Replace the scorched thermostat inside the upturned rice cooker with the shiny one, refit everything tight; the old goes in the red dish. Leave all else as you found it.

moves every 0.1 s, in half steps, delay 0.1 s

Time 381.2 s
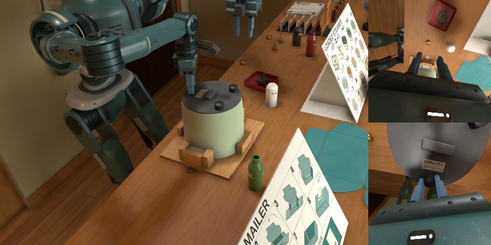C537 R494649489500600500482500402026e450585428 L543631546500600500586500449038e525582619

R498500499502546501500
R498500499500536500500
R500500500500496500500
hold
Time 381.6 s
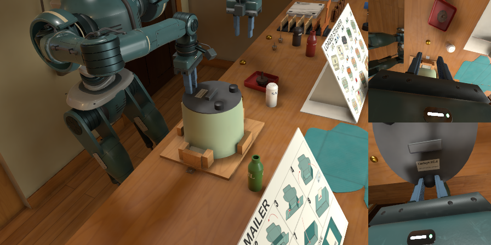C537 R494649489500600500457500410026e450584428 L543631546500600500586500449038e525582619

hold
hold
hold
R500500500500498500534
hold
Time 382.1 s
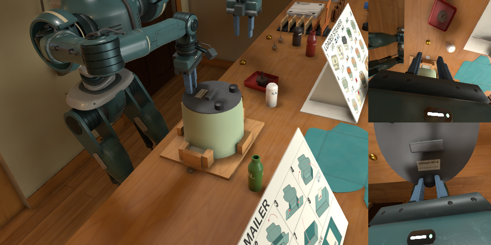C537 R494649489500600500463500407026e450584428 L543631546500600500586500449038e525582619

hold
hold
hold
hold
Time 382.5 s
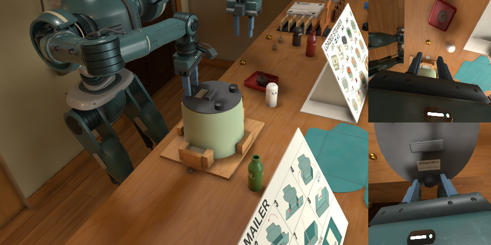C537 R494649489500600500463500407060e450584428 L543631546500600500586500449038e525582619

R500498500
R498482499500498500500
R497460497
R484450480500492500500
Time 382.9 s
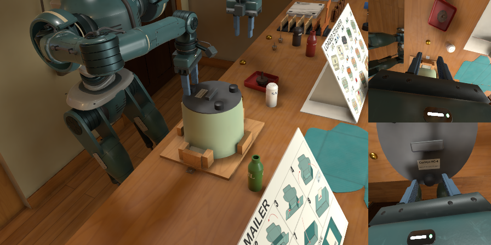C537 R494645488500600500464500407060e449583428 L543631546500600500586500449038e525582619

R468450458500482500500
R453446434500474500500
R441444419500470500500
R434448413500468500500
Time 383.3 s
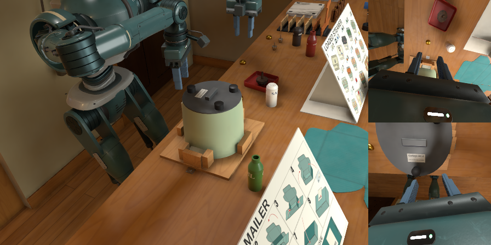C537 R485634476501600500480500402060e434580419 L543631546500600500586500449038e525582619

R434452413499468502500
R441464423499472502500e407500469
R454476441499478502500
R473490466499488502500
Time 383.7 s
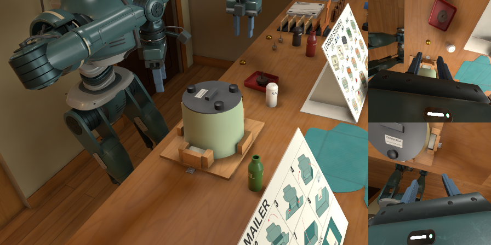C537 R473626460500600500500500400060e415580412 L543631546500600500586500449038e525582619

hold
R501500498
R502500501498500499500
R500500500
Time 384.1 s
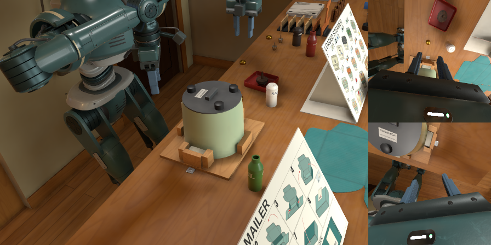C537 R472625458500600500502500400060e413580412 L543631546500600500586500449038e525582619

R500500500500500500500
hold
R500500500
hold
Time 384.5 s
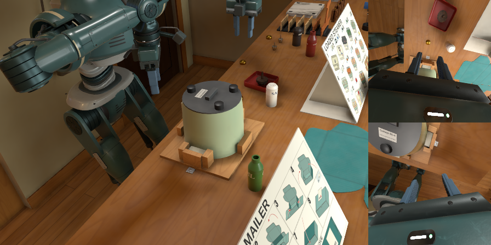C537 R472625458500600500502500400060e413580412 L543631546500600500586500449038e525582619

hold
hold
hold
hold
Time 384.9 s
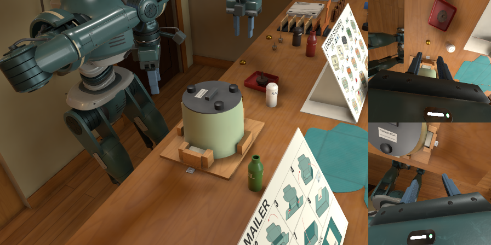C537 R472625458500600500502500400060e413580412 L543631546500600500586500449038e525582619

hold
hold
hold
hold
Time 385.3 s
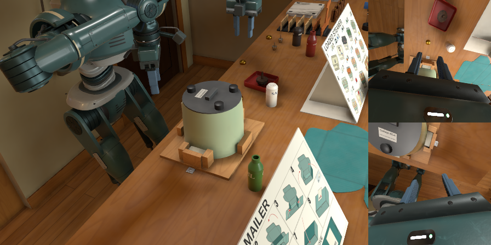C537 R472625458500600500502500400060e413580412 L543631546500600500586500449038e525582619

done
